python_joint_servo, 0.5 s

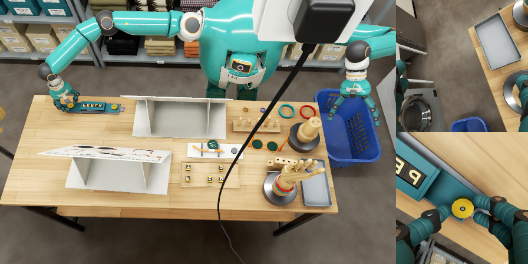R joints 65 104 -101 50 136 -68 -1, 250 -784 911, 0 0 -100, 65 -76 0, 27, tips 0 -23 146, 12 21 147, -12 21 146. L joints 68 92 -23 127 -102 95 -68, 453 346 1170, 63 17 -76, -34 -82 -46, 126, tips 0 75 145, 12 -74 147, -12 -74 147. Torso joints 474. Base. Camera 960 -209 2066, -45 1 -89, -1 100 1
right.servo_j([1.126, 1.820, -1.756, 0.877, 2.367, -1.178, -0.016])
right.gripper.move(0.027)
right.move_thumb(0.000, -0.023, 0.146)
right.move_index(0.012, 0.021, 0.147)
right.move_middle(-0.012, 0.021, 0.146)
left.servo_j([1.193, 1.601, -0.398, 2.225, -1.782, 1.665, -1.188])
left.gripper.move(0.126)
left.move_thumb(0.000, 0.075, 0.145)
left.move_index(0.012, -0.074, 0.147)
left.move_middle(-0.012, -0.074, 0.147)
torso.move(0.474)
base.move(0.000, 0.000, 0.000)

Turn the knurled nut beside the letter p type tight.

right.servo_j([1.133, 1.806, -1.768, 0.852, 2.378, -1.185, -1.169])
right.move_middle(-0.012, 0.022, 0.146)
left.servo_j([1.192, 1.601, -0.399, 2.224, -1.783, 1.664, -1.188])
